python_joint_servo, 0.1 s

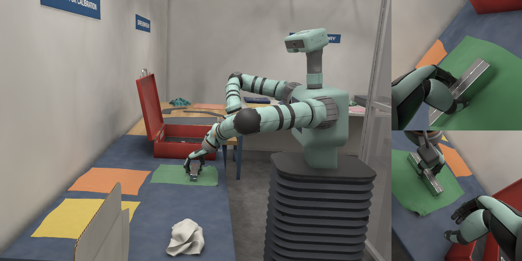R joints 98 51 -97 123 -155 77 -105, 452 -60 77, 0 0 -100, 97 23 0, 24, tips 12 21 104, 18 57 105, 3 58 105. L joints 84 47 -91 106 63 -78 115, 524 98 16, 0 0 -100, -100 1 0, 24, tips 13 -23 104, 17 -60 106, 3 -60 105. Torso joints 250. Base. Camera 458 1514 528, 5 -97 -23, -100 -6 4
right.servo_j([1.717, 0.882, -1.700, 2.155, -2.710, 1.338, -1.837])
right.gripper.move(0.024)
right.move_thumb(0.012, 0.021, 0.104)
right.move_index(0.018, 0.057, 0.105)
right.move_middle(0.003, 0.058, 0.105)
left.servo_j([1.470, 0.828, -1.589, 1.856, 1.106, -1.365, 2.009])
left.gripper.move(0.024)
left.move_thumb(0.013, -0.023, 0.104)
left.move_index(0.017, -0.060, 0.106)
left.move_middle(0.003, -0.060, 0.105)
torso.move(0.250)
base.move(0.000, 0.000, 0.000)

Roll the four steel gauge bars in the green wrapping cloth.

right.servo_j([1.716, 0.882, -1.700, 2.153, -2.710, 1.337, -1.838])
right.move_thumb(0.012, 0.021, 0.105)
right.move_index(0.018, 0.058, 0.105)
left.servo_j([1.471, 0.831, -1.588, 1.857, 1.109, -1.364, 2.006])
left.gripper.move(0.009)
left.move_thumb(0.014, -0.042, 0.097)
left.move_index(0.017, -0.046, 0.101)
left.move_middle(0.003, -0.054, 0.103)
